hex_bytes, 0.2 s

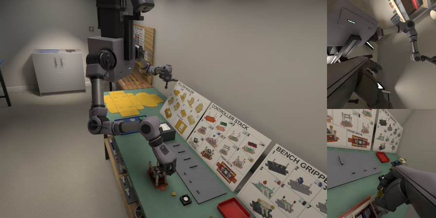R 60 638 665, -1 100 -1, 82 0 -57, 16, tips 15 31 124, 22 63 126, 5 62 125, -11 40 63, -27 38 58. L 70 378 1257, 50 -18 -85, 83 39 40, 96, tips 15 12 123, 26 -105 124, 5 -106 125, -16 -106 122, -40 -102 103. Base. Camera 727, 3 44 90, 100 -7 0

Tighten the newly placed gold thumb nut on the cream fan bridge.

7FA8037FA80C8082D2D3680080080080080080080080F80F80180680D803802810800800800800800800000800800800800800800800800800800800800800800800800800800
